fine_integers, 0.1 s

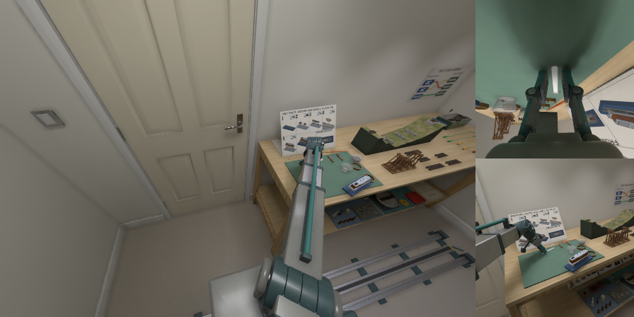R 603 -500 27, 14 -43 -89, 95 31 0, 21. Base. Camera 34 150 756, 69 -18 -70, -25 -97 0
60302,-49987,2689,16088,22111,-3816,2139,0,0,0

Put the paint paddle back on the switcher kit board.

60326,-50303,3789,15748,22583,-3875,2157,0,1,0
